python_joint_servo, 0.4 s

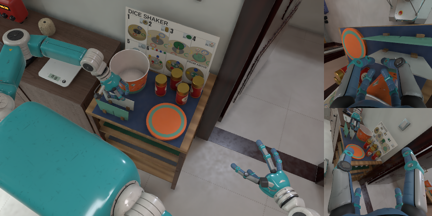R joints -15 65 51 104 -50 82 -133, 336 -486 325, 57 76 -33, 78 -62 -8, 126, tips 0 -73 123, 72 0 123, 0 72 123, -72 0 123. L joints 68 52 -67 118 83 -61 40, 403 75 115, 7 -49 -87, -78 52 -35, 23, tips 0 18 123, 19 0 123, 0 -19 123, -19 0 123. Torso joints 427. Camera -47 -351 1150, 41 21 -88, 51 -86 3
right.servo_j([-0.266, 1.132, 0.888, 1.814, -0.869, 1.431, -2.324])
right.gripper.move(0.126)
right.move_thumb(0.000, -0.073, 0.123)
right.move_index(0.072, 0.000, 0.123)
right.move_middle(0.000, 0.072, 0.123)
right.move_ring(-0.072, 0.000, 0.123)
left.servo_j([1.185, 0.906, -1.165, 2.051, 1.443, -1.058, 0.693])
left.gripper.move(0.023)
left.move_thumb(0.000, 0.018, 0.123)
left.move_index(0.019, 0.000, 0.123)
left.move_middle(0.000, -0.019, 0.123)
left.move_ring(-0.019, 0.000, 0.123)
torso.move(0.427)

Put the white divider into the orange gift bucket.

left.servo_j([1.144, 0.886, -1.193, 2.034, 1.386, -1.029, 0.687])
left.gripper.move(0.009)
left.move_thumb(0.000, 0.012, 0.124)
left.move_index(0.010, 0.000, 0.123)
left.move_middle(0.000, -0.010, 0.124)
left.move_ring(-0.010, 0.000, 0.124)
